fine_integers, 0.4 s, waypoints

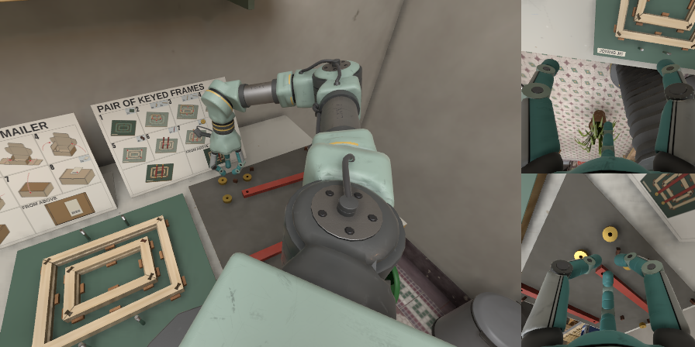R 385 -547 89, 0 1 -100, -45 -90 -1, 23, tips 0 -20 146, 17 9 147, -17 10 147. L 444 85 279, 0 0 -100, 0 -100 0, 142, tips 0 82 147, 71 -41 147, -71 -41 147. Base. Head -65 44. Camera 59 -77 620, 30 -65 -70, -91 -42 0
38456,-54711,8933,-30499,7170,53,2296,0,-1951,14649,1706,945,14653,-1689,961,14707,44373,8514,27926,-31404,-8,25,14210,0,8201,14657,7110,-4104,14653,-7109,-4103,14653,0,0,0,-11415,7717

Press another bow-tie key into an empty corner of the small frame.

37501,-57058,6299,-30527,7262,33,2313,0,-1959,14648,1721,944,14649,-1695,968,14631,44412,8519,27909,-31411,-11,19,14210,0,8201,14656,7110,-4105,14652,-7109,-4103,14653,-1,-4,-1,-11410,7718
